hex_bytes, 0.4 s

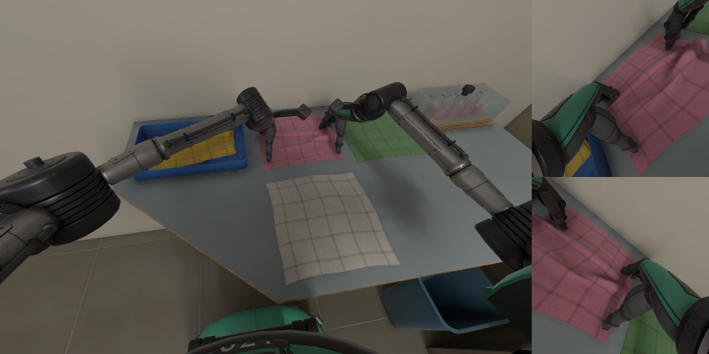R 210 455 506, -7 100 -4, -24 2 97, 96, tips 15 -12 123, 21 103 125, 4 109 125, -13 107 121, -27 101 104. L 19 455 473, 9 100 -2, -4 -1 -100, 96, tips 15 12 123, 21 -106 124, 4 -109 125, -12 -107 122, -28 -105 102. Base. Head -9 46. Camera 471, 1 80 60, 100 -2 0

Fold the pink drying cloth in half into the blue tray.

7FD7D38048008008000008008008008008008007FF7E97FE80080080080080080080386080380080080000080080080080080080080080D7FF800800800800800800800800800800800
